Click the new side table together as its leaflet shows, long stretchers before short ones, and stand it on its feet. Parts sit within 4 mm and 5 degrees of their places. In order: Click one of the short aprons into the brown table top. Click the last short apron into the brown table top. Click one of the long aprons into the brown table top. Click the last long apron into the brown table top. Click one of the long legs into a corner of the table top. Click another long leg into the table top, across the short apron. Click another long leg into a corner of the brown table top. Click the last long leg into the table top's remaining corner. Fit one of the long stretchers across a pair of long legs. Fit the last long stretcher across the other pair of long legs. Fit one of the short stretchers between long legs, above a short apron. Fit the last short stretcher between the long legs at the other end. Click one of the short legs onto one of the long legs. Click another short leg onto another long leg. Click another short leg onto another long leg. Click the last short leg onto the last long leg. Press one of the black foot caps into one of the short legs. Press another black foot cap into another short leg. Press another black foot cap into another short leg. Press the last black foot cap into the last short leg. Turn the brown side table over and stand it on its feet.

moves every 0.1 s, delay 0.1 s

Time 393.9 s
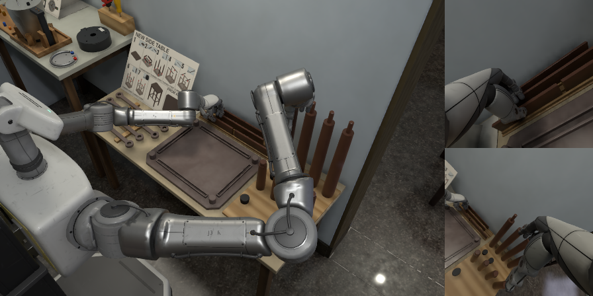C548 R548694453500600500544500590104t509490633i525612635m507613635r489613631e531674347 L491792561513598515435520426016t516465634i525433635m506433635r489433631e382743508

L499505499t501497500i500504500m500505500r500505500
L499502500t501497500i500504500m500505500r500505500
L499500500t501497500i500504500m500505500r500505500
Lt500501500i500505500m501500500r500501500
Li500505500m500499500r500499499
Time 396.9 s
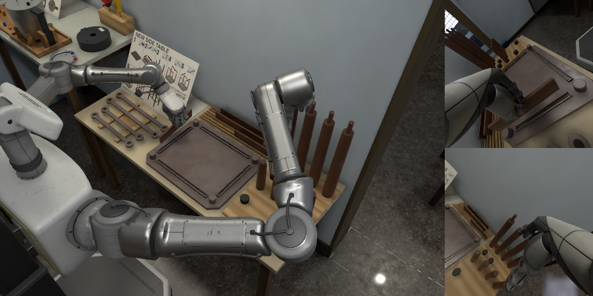C548 R548694453500600500544500590104t509490633i525612635m507613635r489613631e531674347 L448778536505600506427499568002t517460634i524441635m507442635r489441631e346713529

L498504499t501477491r500501500
Lt501477491
Lt501477491
Lt501477491r500502499
Lt501477491
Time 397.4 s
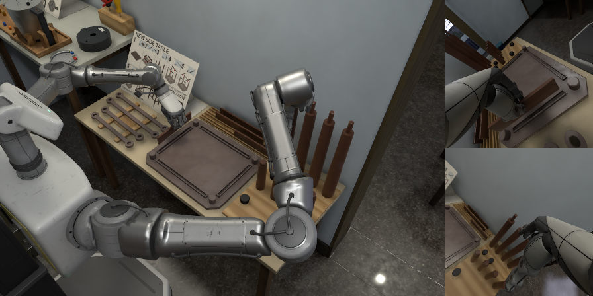C548 R548694453500600500544500590104t509490633i525612635m507613635r489613631e531674347 L447780535504600506429499571002t517460634i524441635m507442635r489441631e347714529

Lt500477491
L499501499t500477491
L498508497504500500500t500477491
L496516494508500500500t500477491e497502500
L496516495506500500500t500477491
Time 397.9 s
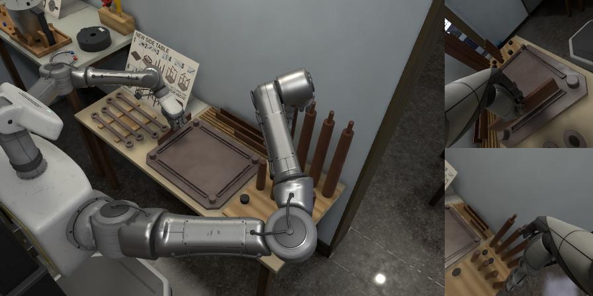C548 R548694453500600500544500590104t509490633i525612635m507613635r489613631e531674347 L447782535504599510429496571002t517460634i524441635m507442635r489442630e346714529

L498511498503500500500t500477491
L499507499t500477491m499508495
L499506499500500499500t500477491
L499504499499500498500t500477491i498514494m499508496
L500503499498501497500t500477491
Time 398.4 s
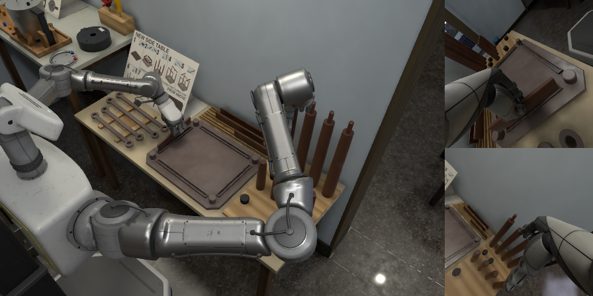C548 R548694453500600500544500590104t509490633i525612635m507613635r489613631e531675347 L446788534504599514429494570002t517460634i524441635m507442635r489442630e345716528

L499502500496501495500t500477491r500501500
L498502500495501494500t500477491
L496502500494501494500t499477491
L496502501494501495500t499477491r500502499
L496503501494500499500t499477491
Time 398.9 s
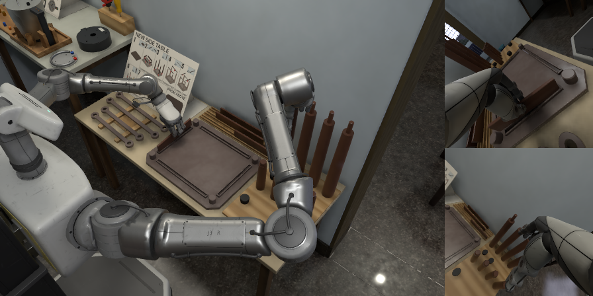C548 R548694453500600500544500590104t509490633i525612635m507613635r489613631e531675347 L446789534513599505430506572002t517460634i524441635m506442635r489441631e343720527

L497504500495500503500t499477491
L499505500495500505500t499477491
L500506501495500504500t499477491
L501507502497500503500t499477491
L501509502498500502500t499477491
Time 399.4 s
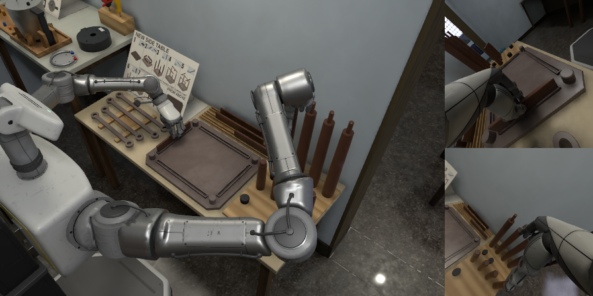C548 R548694453500600500544500590104t509490633i525612635m507613635r489613631e531675347 L445792534509600496430509571002t517460634i524441635m506442635r489442630e346722527

L500511502t499478491
L500513501t498478491
L500513501t502476490m500507497
Lt502476490
Lt502476491
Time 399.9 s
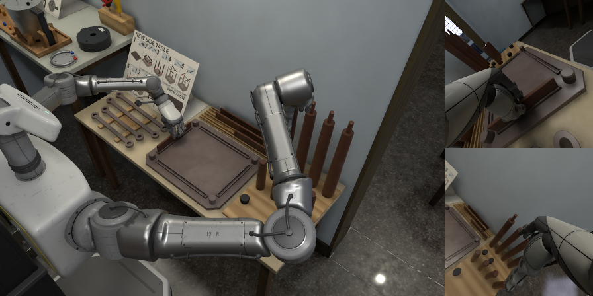C548 R548693452500600500544500590104t509490633i525612635m507613635r489613631e531675347 L445793535508600495430509571001t517460633i524441635m507442634r489442630e349723526

Lt502476491
L499511500t502476491
L498505500t502476490
L498500500500500500500t502476490
L498498500t502476490
L499496500t502476491e501496501
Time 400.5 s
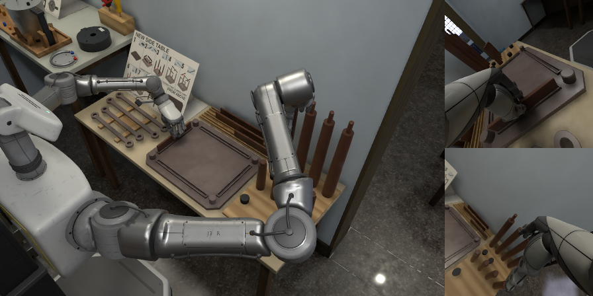C548 R548694453500600500544500590104t509490633i525612635m507613635r489613631e531675347 L446793535507600494430509571002t517460633i524441635m507442635r489442630e349723526

Lt502476490
Lt502476490
L499497499t502476490
Lt502476490
Lt502482493i499511495m499506497
L499499499t501494498i500504499m500502499r500501500
Lt500501500i499500500m500499500r500499500
Li499499500
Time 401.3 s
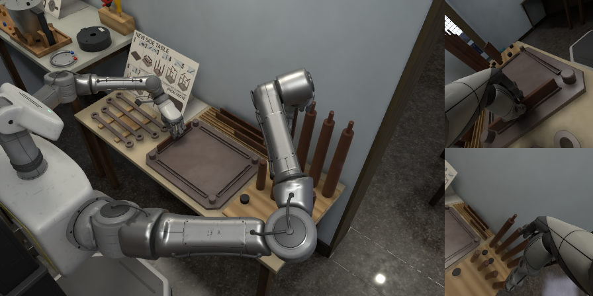C548 R548694453500600500544500590104t509490633i525612635m507613635r489613631e531675347 L445792535507600495430509571003t517460634i525441635m507441635r489442631e348722527

L499496500m500499500r500499500
L499487500t500500499i500499500m500499500r500498500
L502478499500499500500t500502500i500497500m500497500r500496500
L513474498500492499500t499507500i500492500m500492500r500492500
L527477497500484498500t499508501i501491500m500490500r500491501
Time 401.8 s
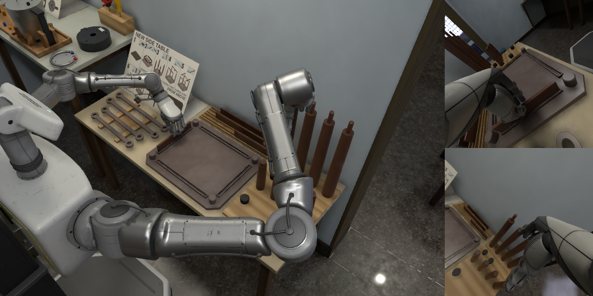C548 R548694453500600500544500590104t509490633i525612635m507613635r489613631e531675347 L446788535507600495430509570007t516463633i524438636m507439635r489439631e347720527

L539486496500477498500t499505501m500493500r500493501e514492502
L546494496500473498500e519497500
L549498495500472498500e524501498
L549499495500471497500e527504497
L550498494500472496500e531510494
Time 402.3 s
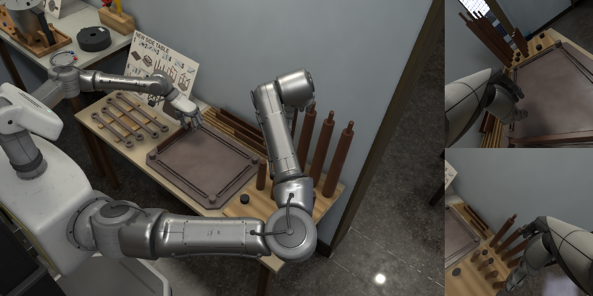C548 R548694453500600500544500590104t509490633i525612635m507613635r489613631e531674347 L466781533510599498408510537024t515470635i525429636m507429635r489429631e354717528

L550497493501472496500e533524488
L550498493501471496500
L549499494501471496500
L549499494501471497500
L550499494501471497500
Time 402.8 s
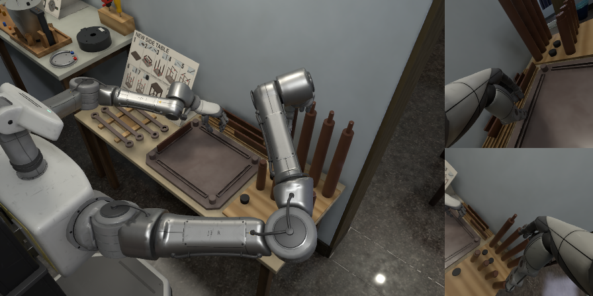C548 R548694453500600500544500590104t509490633i525612635m507613635r489613631e531674347 L493780531514599504402515486024t515470635i525429636m507429635r489429632e372727521

L550499494502471497500
L549499495502471497500e564508458
L547500495502473498500
L542502495501475498500
L530510495501482498500
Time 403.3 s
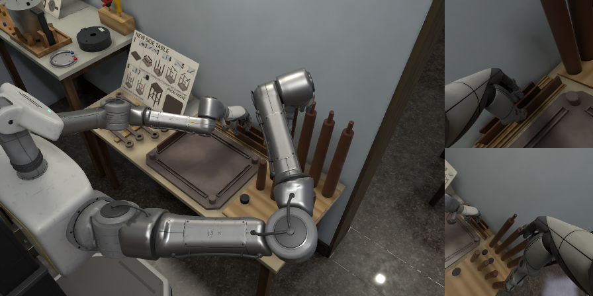C548 R548694453500600500544500590104t509490633i525612635m507613635r489613631e531674347 L519780528514598511422518440024t515470635i525429636m507429635r489429632e403734501

L517516497502489499500
L506516499502494499500
L500510500
L498506500
hold
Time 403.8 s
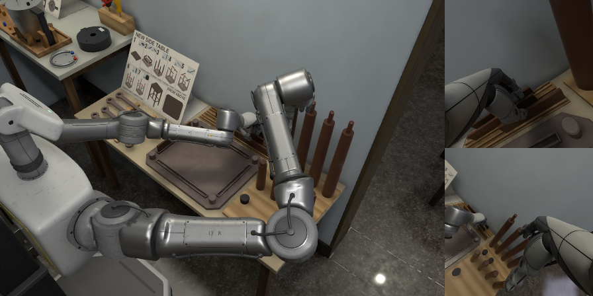C548 R548694453500600500544500590104t509490633i525612635m507613635r489613631e531674347 L528786527513598514435519426024t515470635i525429636m507429635r489429632e417733485

hold
hold
hold
L497506499t501496500i500503500m500502500r500502500
L497513499t501493500i500506500m500505500r500506500
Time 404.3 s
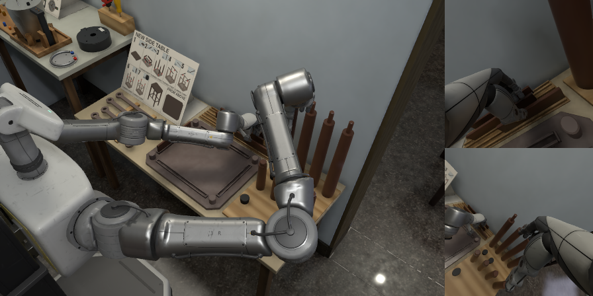C548 R548694453500600500544500590104t509490633i525612635m507613635r489613631e531674347 L529787527513598515435520427024t515470635i525429636m507429635r489429632e418733485

L497514499t501493500i500506500m500505500
L498511500t501494500i500506500m500505500r500506500e505499494
L498508499t501495500i500506500m500505500r500506500e505497496
L498504500t501495500i500506500m500505500r500506500e504497496
Lt500499500i500507500m500506500r500501500
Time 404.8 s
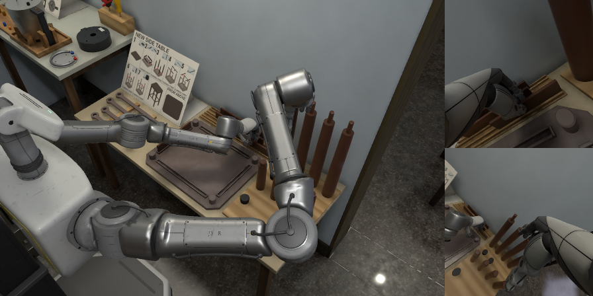C548 R548694453500600500544500590104t509490633i525612635m507613635r489613631e531674347 L528794527513598515435520427006t517461635i525438636m507437636r489438632e418734483

Li500501499m500506499r500500499
Lt501492498i499505498m499501499r500502499
Lt502481493i498509496m499502498
Lt503473489i497514495m499505497r500503499
Lt503472488i497516493m500507496r500504498
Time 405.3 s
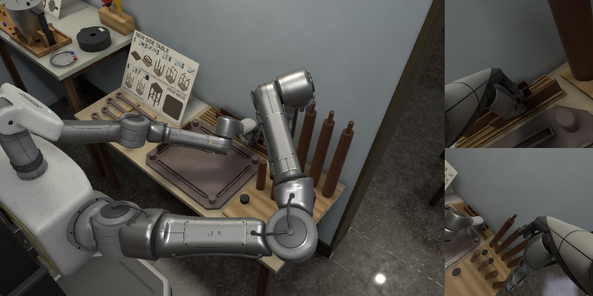C548 R548694453500600500544500590104t509490633i525612635m507613635r489613631e531674347 L528794527513598515435520427003t517459635i525440636m506439635r489439632e419734483

L498498499t503474489m500508496r500505498
L498489500t503474489
L497478499500501500500t503473489m499507497r500504499
L494468493501508501500t503473489
L490464485501515502500t503473489
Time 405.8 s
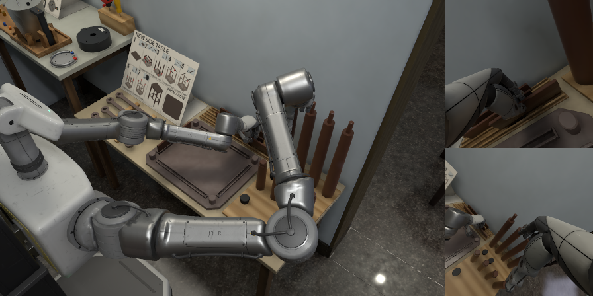C548 R548694453500600500544500590104t509490633i525612635m507613635r489613631e531674347 L528789527513598515434520428002t517459635i526441636m506440635r488440631e417733486

L487471480501522503500t503473489r500504498
L485482476500526504500t503473489m500506497e475491530
L485489474500527505500t503473488
L486492474500528505500t503473488
L487495473500528504500t503473489
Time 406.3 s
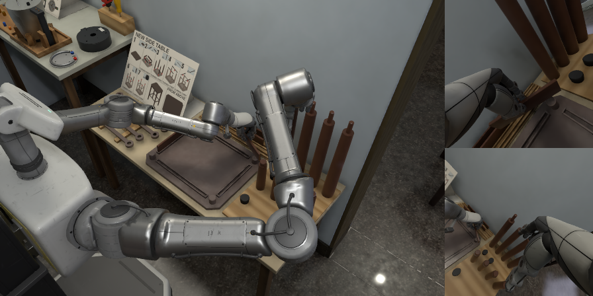C548 R548694453500600500544500590104t509490633i525612635m507613635r489613631e531674347 L521778515512598512409516462002t517459635i526441636m506440635r488440631e403730503

L488496472500528504500t503473489
L490497471500528505500t503473489
L491498470500528505500t503473489
L491499470500527504500t503473489
L491498470500527504500t503473489e507477504
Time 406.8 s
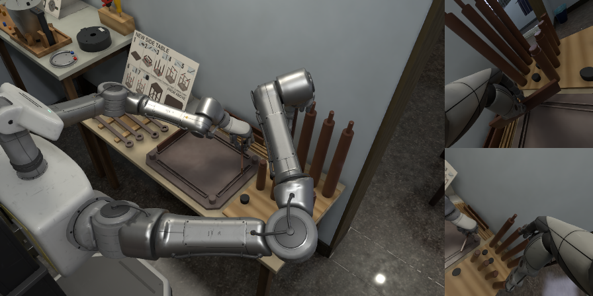C548 R548694453500600500544500590104t509490633i525612635m507613635r489613631e531674347 L516777500510599508401509511002t517459635i526441636m506440635r488440631e398722510

L491498470500528504500t502473489
L491498471500528504500t502473489
L491499472500526504500t502473489
L492499475501523504500t502473489
L494499480500519503500t502473489
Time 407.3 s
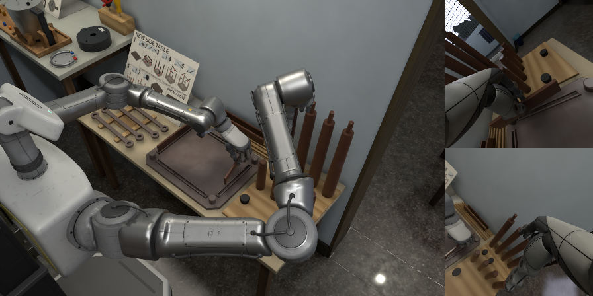C548 R548694453500600500544500590104t509490633i525612635m507613635r489613631e531674347 L511777485506600506417502556002t517459635i526441636m506440635r488440631e402714511

L495500484500514503500t502473489
L497503490500508502500t502473489
L498504496t502473489
L499503498t502473489
L499501499t502473489m500505498
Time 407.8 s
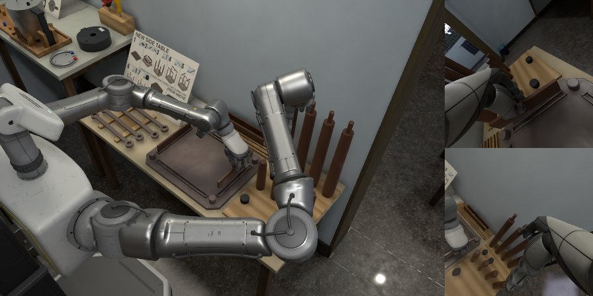C548 R548694453500600500544500590104t509490633i525612635m507613635r489613631e531674347 L509779480504600506428499570002t517459635i526441636m506440635r488440631e405714508

L499500499500501500500t502473489
L498499500t502473489
L498498500500500500500t502473488i496516493
Lt502473488
L499499500t502473488
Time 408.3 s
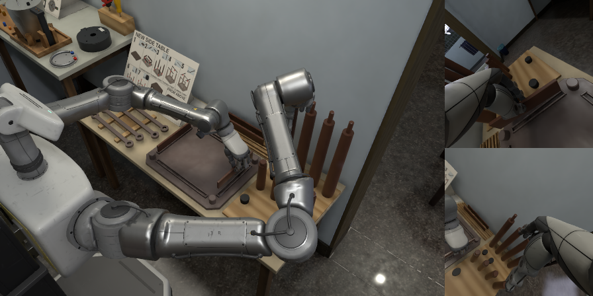C548 R548694453500600500544500590104t509490633i525612635m507613635r489613631e531674347 L509779480504600506429498570002t517459635i526441636m506440635r488440631e406714508

Lt502473489
L498499499500497500500t502473489
L498499499501495500500t502473489
L498506498505496501500t502473488
L498514498508498502500t502473488
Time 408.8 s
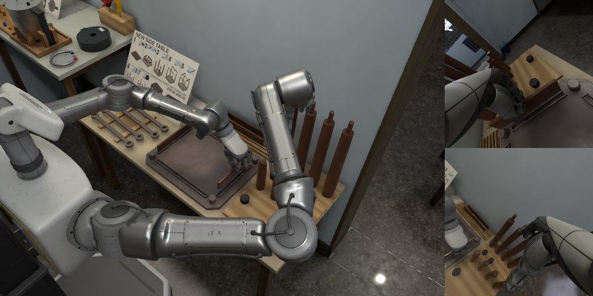C548 R548694453500600500544500590104t509490633i525612635m507613635r489613631e531674347 L509780480503600507426497567002t517459635i526441636m506440635r488440631e405714508

L499514497506499502500t502473489
L499511499t502473489
L498508500501500500500t502473489e503502497
L499505500t502473489
L500502499499500498500t502473488
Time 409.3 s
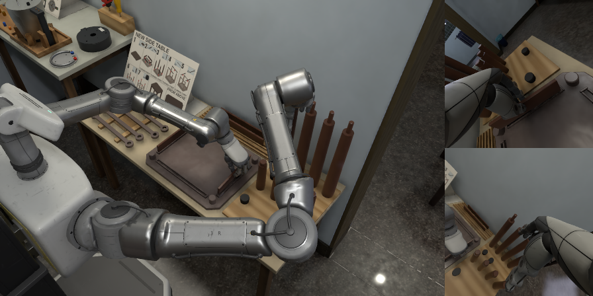C548 R548694453500600500544500590104t509490633i525612635m507613635r489613631e531675347 L509786479500599515425491565002t517459635i526441636m506440635r488440631e407715506

L499502499498501496500t502473488
L498502500496501495500t501473489
L497502501495501494500t501473489
L496502501494501494500t501473489
L494503501494501495500t501473489
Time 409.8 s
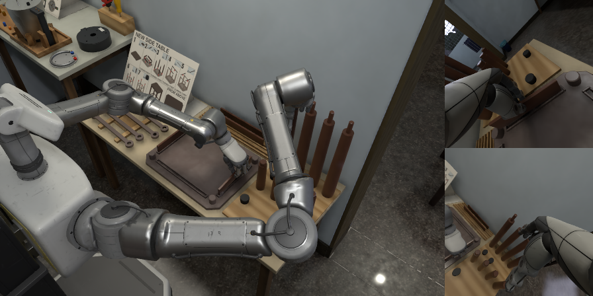C548 R548694453500600500544500590104t509490633i525612635m507613635r489613631e531675347 L509788479508599509426500567002t517459635i526441636m506440635r488440631e404718508

L495503501495500499500t501473489
L496504501495500503500t501473489
L499504501495500504500t501473489
L500505501495500504500t501473489
L500507502496500503500t501473488
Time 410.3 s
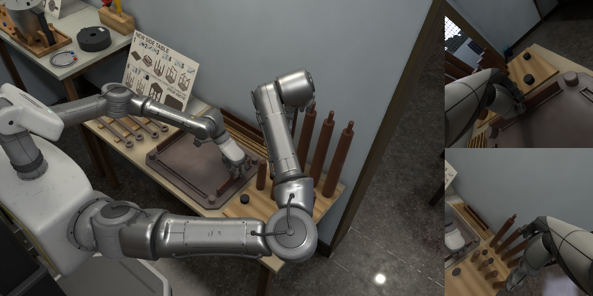C548 R548694453500600500544500590104t509490633i525612635m507613635r489613631e531675347 L508791479507600499426506567002t517459635i525441636m506440635r488440631e402722508

R498498500 L500509502t501473489
L500510501t501473489
L499512501500500501500t501473489
L499512501t503473489i497515494m500506497r500502499
Lt503473489
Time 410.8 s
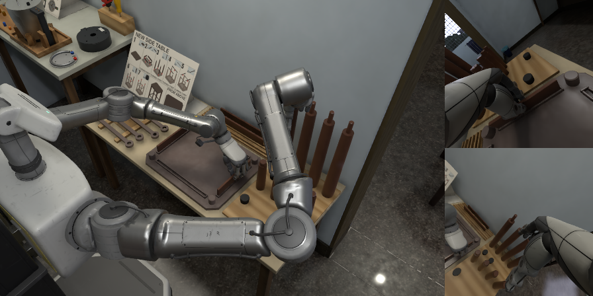C548 R548693453500600500544500590104t509490633i525612635m507613635r489613631e531675347 L509792480505600496426506567002t517459635i526441635m506441635r488441631e404724505

Lt503473489
Lt503473489
L498510501t503473489
L498505500t503473489
L499500500500500500500t503473489
L499497500t503473489
L499496500t503473488
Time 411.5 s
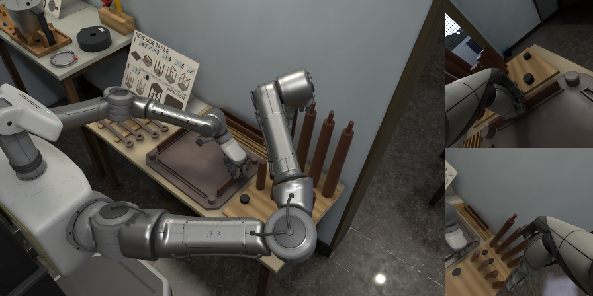C548 R548694453500600500544500590104t509490633i525612635m507613635r489613631e531675347 L509792480504600495426506567002t517459635i526441636m507440635r488440631e404724505

Lt503473488
Lt503473488m499507497
Lt503473489
Lt503473489
Lt502479492i496512495m500505497r500502499
L498498499t501493498i499504499m500502499r500501500
L498499499t500500499i501500500m500499500r500499500
L499498500t500501500i501499500e503497498
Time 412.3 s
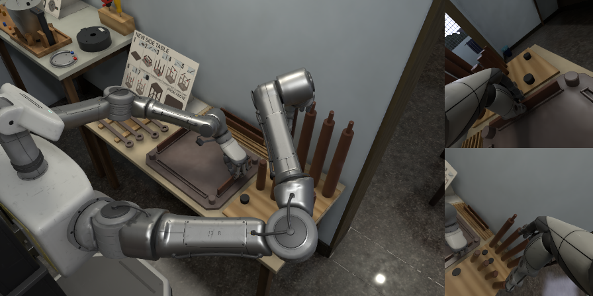C548 R548694453500600500544500590104t509490633i525612635m507613635r489613631e531674347 L509792480504600495426506567003t517460635i525441636m507440635r488440631e404723505

L499496500m500499500r500499500
L498487500t500500499i500499500m500499500r500498500
L498478501500499500500t500502500i500497500m500497500r500497500
L499474511500493499500t499505500i499492499m500494500r500493500
L500478524500485498500t499508500i499491499m500491500r500491500
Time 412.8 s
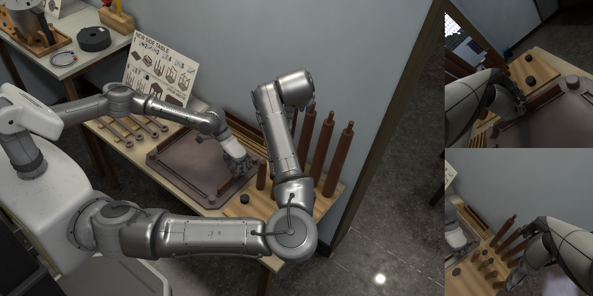C548 R548694453500600500544500590104t509490633i525612635m507613635r489613631e531674347 L509787480504600496425506566008t516462634i527438636m507438635r488437631e404720507

L500486534500478497500
L500494539500474496500i499497500m500497500r500497500
L500498541500473496500t500501500
L501499541501473496500
L501499541501472496500
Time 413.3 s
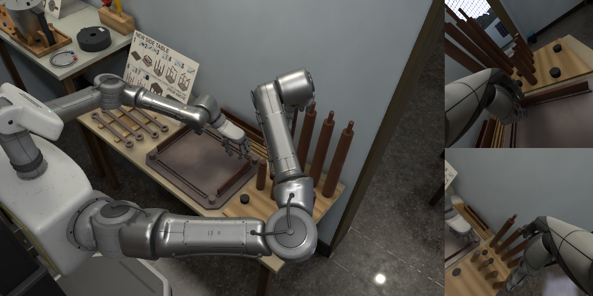C548 R548694453500600500544500590104t509490633i525612635m507613635r489613631e531674347 L510780498510599499406510533024t515470634i525429635m507429635r488428631e395717514

L501499541501472496500
L501499541501472496500
L501500541501473496500e499520492
L501500541501472496500e503518490
L501500542501472496500
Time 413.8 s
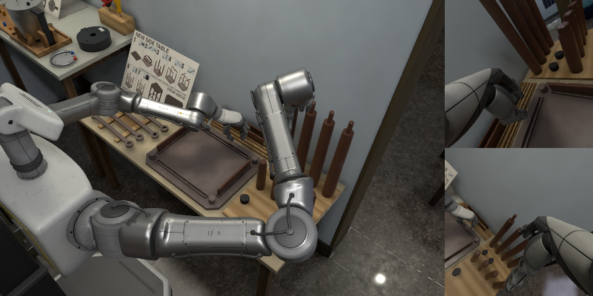C548 R548694453500600500544500590104t509490633i525612635m507613635r489613631e531674347 L512780520515599506403516484024t515470634i525429635m507429635r488428631e391726513

L502499541502472496500
L501500541502472496500
L501501538502474496500
L501504534501477497500
L501511525501483498500
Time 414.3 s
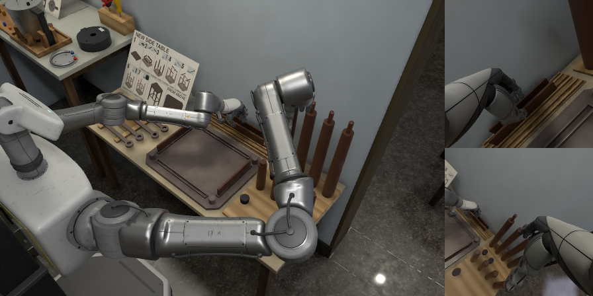C548 R548694453500600500544500590104t509490633i525612635m507613635r489613631e531674347 L513780542517597514423522440024t515470634i525429635m507429635r488428631e397732507

L500517515501489499500
L498516506502494499500
L498511502
hold
L498502499500500500500
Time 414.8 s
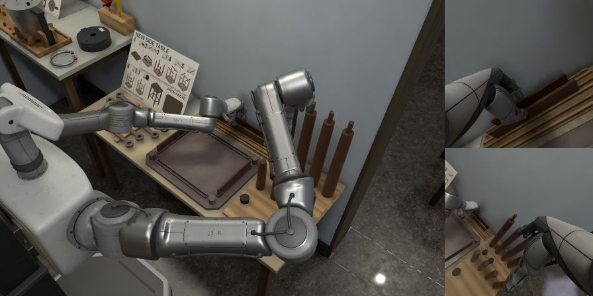C548 R548694453500600500544500590104t509490633i525612635m507613635r489613631e531674347 L514786550517597519436525427024t515470634i525429635m507429635r488428631e403735500

L498500499
hold
hold
hold
L499506500t501496500i500503500m500503500r501503500
L500513501t501494500i500505500m500505500r501504500
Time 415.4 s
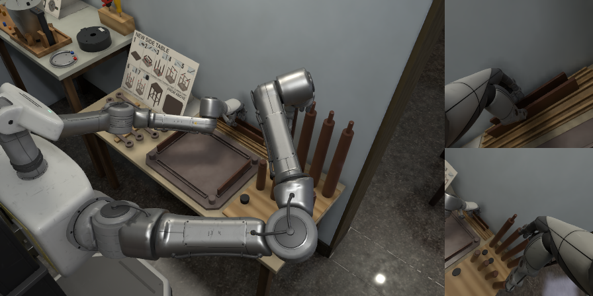C548 R548694453500600500544500590104t509490633i525612635m507613635r489613631e531674347 L514787550517597519436525427024t515470634i525429635m507429635r488428631e403735500

L500515501i500505500m500505500r500504500
L499512501t501495500i500505500m500505500r500504500
L498508501t501496500i500505500m500505500r500504500
L499505499t501496500i500505500m500505500r500504500
Lt501496500i500505500m500505500r500504500
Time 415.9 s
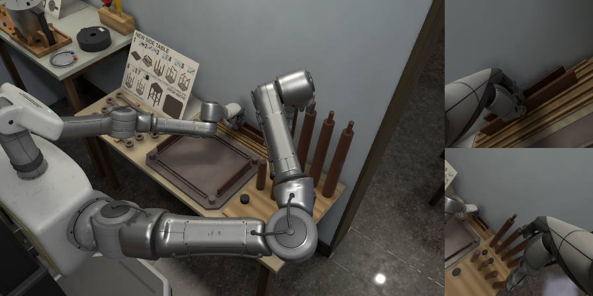C548 R548694453500600500544500590104t509490633i525612635m507613635r489613631e531674347 L514794551516597518436525427009t516462634i525437635m507437635r489435631e406737496

L498500499t500501500i500505500m500501500r500504500
Lt500494498i499503499m500501499r500506500
Lt502484494i498507497m499504498r500506500
Lt503475490i498511495m499506497r500503499
Lt503474490i498512495m499507497r500505498
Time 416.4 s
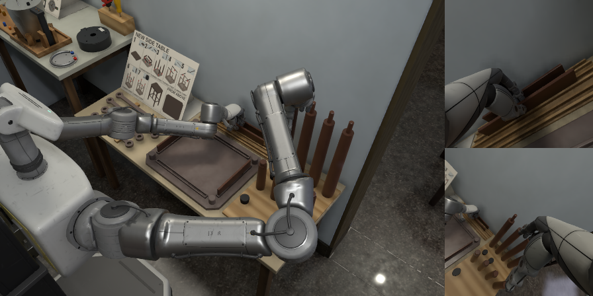C548 R548694453500600500544500590104t509490633i525612635m507613635r489613631e531674347 L515794551517597519436525427004t517461634i525441635m507440635r489440632e406738495

L498497500500500500500t503475490m500507497
L499487500t502475490r500505498e500492505
L497476498500500500500t502475490
L488469486499500501500t502475490
L475468472498501503500t502476490i498513494r500503499
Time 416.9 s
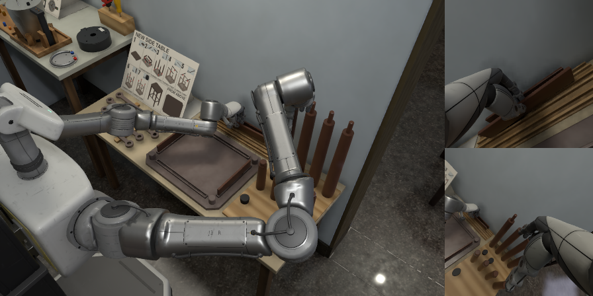C548 R548694453500600500544500590104t509490633i525612635m507613635r489613631e531674347 L514790550516597519436525427002t517459634i525440635m507441635r489441631e404735499

L464477459497501504500t502476490e461506524
L458488451496501505500t502476490
L455496447495501506500t502476490
L455496447495502506500t502476490e469513507
L455496447495502506500t502476490e472511505
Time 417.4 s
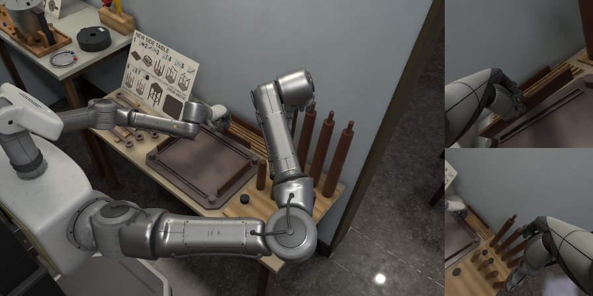C548 R548694453500600500544500590104t509490633i525612635m507613635r489613631e531674347 L496780529511598514434518427002t517459634i525440635m507441635r489441631e384740509

L454496447495501506500t502476490e477511502
L454497447495501506500t502476490r500504498e480512500
L455496447495501506500t502476490e484512498
L457496449496501506500t501476490e488512495
L461497454496501506500t501476490r500503499e491511494
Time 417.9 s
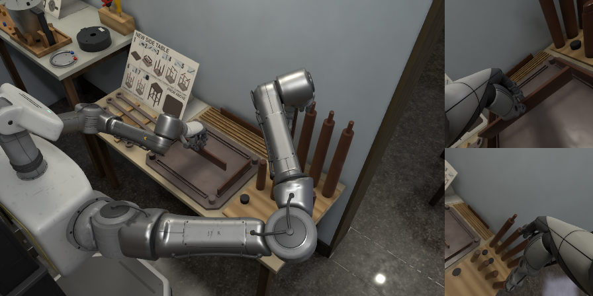C548 R548694453500600500544500590104t509490633i525612635m507613635r489613631e531675347 L471778502503600507431507428002t517459634i525440635m507441635r488442631e370747511

L468498463496501506500t501476490
L476499472t501476490
L486502483498501503500t501476490
L494505492t501476490
L498504498t501476490
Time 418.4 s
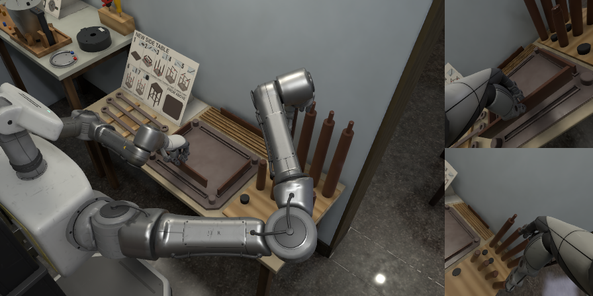C548 R548694453500600500544500590104t509490633i525612635m507613635r489613631e531674347 L456778485497600503430500429002t517459634i525440635m507441635r488441631e366752508

L499502499t501476490
Lt501476490
Lt501476490
Lt501476490
Lt501476490m500505498
L499500500t501476490
L498507501500500503500t500476490
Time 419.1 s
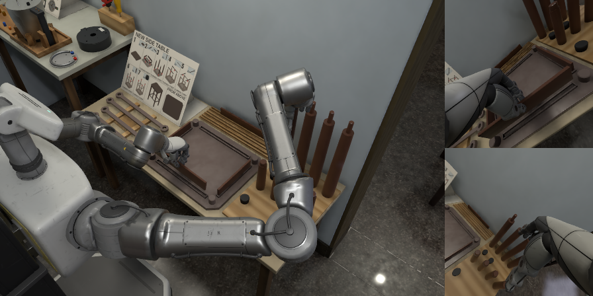C548 R548694453500600500544500590104t509490633i525612635m507613635r489613631e531674347 L456779484495600502429498429002t517459634i525440635m507441635r488441631e366753508

L498513501499500506500t500476490m499506497
L499514501499500505500t500476490
L499511500500501502500t500476490r501504498
L499508499t500476490
L499505499t500476490
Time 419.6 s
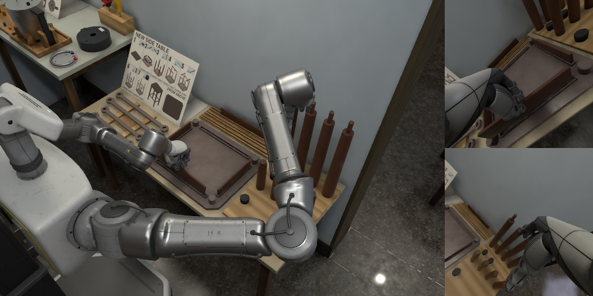C548 R548694453500600500544500590104t509490633i525612635m507613635r489613631e531674347 L455786484489599502429493430002t517459634i525440635m506441635r489442631e367754507

L500503500501500499500t500476490r500503499
L500503501503500497500t500476490i498513495m500505498
L499503500505500496500t500476490
L498502498506501495500t500476490e496501501
L498502497506501494500t500476490
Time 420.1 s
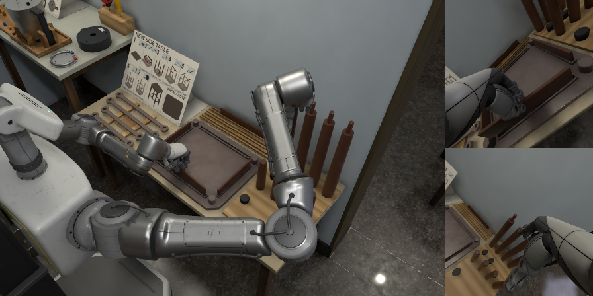C548 R548694453500600500544500590104t509490633i525612635m507613635r489613631e531674347 L456788485493600507429500430002t517459634i525440635m506441635r489441631e365755506

L498503496505500494500t500476490r500504498
L498504496501500495500t500476490
L498504497498500496500t500476490
L498504499497500496500t500476490
L498505500497500496500t500476490
